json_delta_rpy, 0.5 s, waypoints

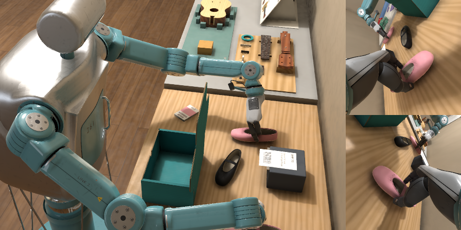R 670 -185 812, 29 -1 -96, 4 100 0, 27, tips 15 16 124, 15 74 125, 6 44 69. L 653 230 812, 28 0 -96, -1 100 0, 28, tips 16 -16 124, 15 -74 125, 6 -44 70. Base. Camera 580 -946 1801, -15 77 -62, 98 19 0

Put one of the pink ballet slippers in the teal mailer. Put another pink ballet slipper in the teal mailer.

{"right": {"position": {"x": 0.2, "y": -0.9, "z": 41.7}, "grip": 0.13, "thumb": {"thumb_x": 1.0, "thumb_y": 17.8, "thumb_z": -3.0}, "index": {"index_x": 1.8, "index_y": -16.1, "index_z": -3.7}, "middle": {"middle_x": 0.0, "middle_y": 0.0, "middle_z": -4.8}}, "left": {"position": {"x": 0.9, "y": 0.5, "z": 42.1}, "grip": 0.14, "thumb": {"thumb_x": 1.0, "thumb_y": -17.6, "thumb_z": -2.9}, "index": {"index_x": 1.8, "index_y": 16.3, "index_z": -3.7}, "middle": {"middle_x": 0.0, "middle_y": 0.0, "middle_z": -4.7}}, "base": {"forward": -0.1, "left": -0.1, "turn_left": 0.0}}
